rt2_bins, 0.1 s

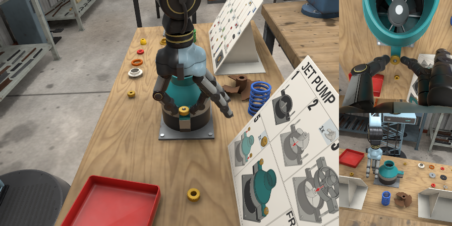R 829 -173 122, 0 0 -100, 99 -15 0, 27, tips 0 -27 176, 30 109 169, 0 23 177, -30 109 169. Base. Camera 774 -712 536, 2 78 -62, 99 -10 -9

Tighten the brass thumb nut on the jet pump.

0 128 128 128 128 128 163 207 128 128 128 128 132 124 128 128 128 128 134 124 128 128 128
